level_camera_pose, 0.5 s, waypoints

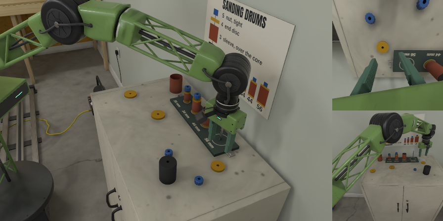R 169 573 614, 0 100 1, -62 -1 78, 56. Base. Camera 656, 1 59 81, 100 -1 0
R542643403500600501438499578056 B500500500

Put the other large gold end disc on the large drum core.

R543656399500600500435500576056
